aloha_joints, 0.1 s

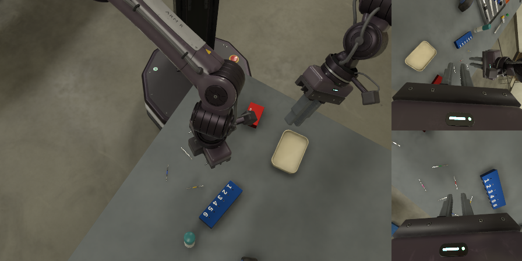R joints 107 7 -128 66 -63 30 -137, 596 -84 75, 0 0 -100, 95 30 0, 18. L joints 112 50 -113 102 -41 15 158, 585 103 194, 34 -53 -77, 3 -82 58, 16. Torso joints 725. Camera 884 -172 933, -38 7 -92, 15 99 2
[1.963, 0.865, -1.967, 1.777, -0.723, 0.254, 2.760, 0.14, 1.870, 0.123, -2.234, 1.145, -1.101, 0.516, -2.395, 0.17, 0.725]

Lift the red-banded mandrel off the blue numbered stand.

[1.887, 0.937, -1.955, 1.841, -0.598, 0.182, 2.751, 0.14, 1.832, 0.102, -2.273, 1.123, -1.045, 0.512, -2.490, 0.17, 0.725]
